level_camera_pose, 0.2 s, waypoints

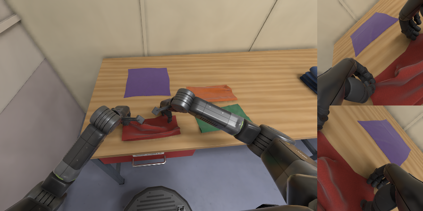R 42 571 393, 4 99 -10, -40 11 91, 38, tips 15 19 125, 21 73 125, 4 73 125, -13 74 122, -28 76 109. L -146 545 343, 0 100 3, -1 3 -100, 0, tips 15 -44 122, 20 -57 126, 4 -55 124, -13 -50 122, -27 -52 109. Base. Head -6 49. Camera 1388, 0 77 64, 100 0 0
R510643348504599490460511591038t500500500i500500500m500500500r500500500l500500500 L464636336500600503499503400000t500500500i500500500m500500500r500500500l500500500 B500500500 E500500

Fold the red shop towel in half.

R512643349504599490463511592039i500501500m500501500r500501500 Lt501488495i500512496m500503499
